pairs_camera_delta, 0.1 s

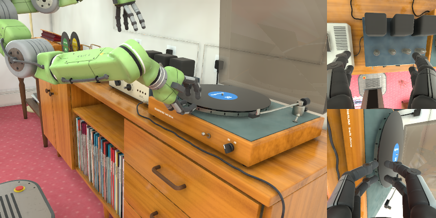R 76 -28 802, 60 30 74, 40 -92 5, 11, tips 18 -14 146, 18 13 145, -18 13 145, -18 -15 145. L -138 -345 1193, 20 91 36, 56 19 -80, 126, tips 18 74 147, 18 -74 147, -18 -74 147, -18 74 147. Camera 520, 5 -94 -33

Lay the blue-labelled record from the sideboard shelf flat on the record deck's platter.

R: position x=+0 y=+0 z=+0 grip=+8 thumb thumb_x=+0 thumb_y=-4 thumb_z=+1 index index_x=+0 index_y=+4 index_z=+1 middle middle_x=+0 middle_y=+5 middle_z=+1 ring ring_x=+0 ring_y=-2 ring_z=+1 | L: position x=+0 y=+0 z=+0
